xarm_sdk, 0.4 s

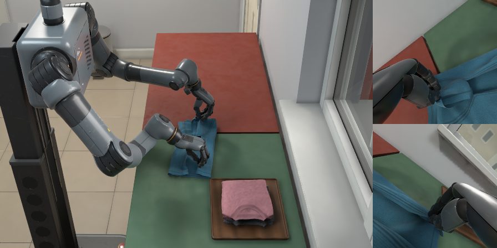R 511 -14 47, 25 -2 -97, 96 -9 25, 0, tips 16 41 122, 24 50 125, 6 52 124, -13 48 121. L 513 224 80, -24 -3 -97, -96 -12 24, 0, tips 17 -43 121, 24 -56 124, 6 -56 124, -13 -52 121. Base. Camera 507 -1435 1224, -3 81 -58, 100 2 -1
right.set_servo_cartesian([511.3, -14.0, 47.0, 165.6, -0.1, 84.7])
right.set_gripper_position(0)
right.move_thumb(15.6, 41.1, 122.2)
right.move_index(23.7, 50.3, 124.7)
right.move_middle(5.6, 51.6, 124.4)
right.move_ring(-12.6, 47.9, 121.2)
left.set_servo_cartesian([512.5, 224.5, 79.5, 165.9, -0.2, -82.7])
left.set_gripper_position(0)
left.move_thumb(16.9, -43.4, 121.2)
left.move_index(24.3, -56.2, 124.0)
left.move_middle(5.6, -55.9, 123.6)
left.move_ring(-13.0, -51.8, 120.7)
base.move(0.0, 0.0, 0.0)

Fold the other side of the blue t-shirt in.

right.set_servo_cartesian([502.1, -13.2, 38.4, 163.8, 0.2, 84.7])
right.move_thumb(19.9, 64.6, 111.4)
right.move_index(22.8, 34.0, 117.2)
right.move_middle(5.6, 43.9, 120.3)
right.move_ring(-12.8, 48.2, 121.3)
left.set_servo_cartesian([496.6, 224.5, 60.9, 163.4, -0.1, -80.1])
left.move_thumb(20.2, -61.7, 112.9)
left.move_index(23.4, -42.6, 118.1)
left.move_middle(5.6, -49.8, 120.9)
left.move_ring(-13.1, -51.7, 120.7)
base.move(0.2, 0.0, 0.0)
